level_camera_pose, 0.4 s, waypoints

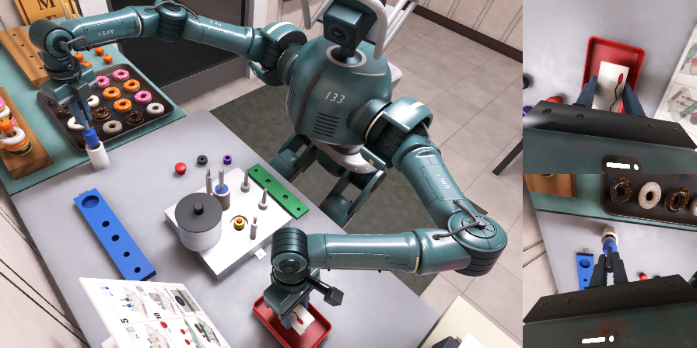R -395 594 651, 0 100 -1, 47 1 88, 11. L 129 720 233, 18 96 -19, -72 0 -69, 43. Base. Camera 771, 6 76 64, 100 -8 0
R401648413500600499547501588011 L532680308518596481428500431043 B500500500

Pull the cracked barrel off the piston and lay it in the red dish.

R401653413500600499547501588000 L533687308518597481428500431033
